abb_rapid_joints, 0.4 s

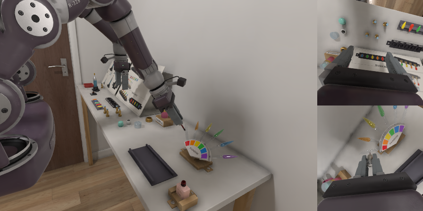R joints -22 34 11 99 -65 26 -59, 556 -88 962, 50 -23 -84, -62 -77 -16, 17. L joints 16 19 25 81 0 54 -16, 472 307 1016, 0 0 -100, 0 100 0, 94. Torso joints 707. Base. Camera 178 -574 1231, 48 81 -33, 86 -50 4
T_ROB_R: MoveAbsJ [-21.6,33.8,11.3,99.0,-65.3,26.0,-59.0], vmax, fine, tool0;
T_ROB_R: g_MoveTo 16.8;
T_ROB_L: MoveAbsJ [16.0,18.9,25.3,81.5,0.0,54.4,-16.0], vmax, fine, tool0;
T_ROB_L: g_MoveTo 94.0;
Set_torso [706.9];
Set_base [0.0,0.0,0.0];

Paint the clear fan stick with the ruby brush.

T_ROB_R: MoveAbsJ [-21.4,34.4,11.2,98.5,-65.0,25.9,-59.5], vmax, fine, tool0;
T_ROB_R: g_MoveTo 11.8;
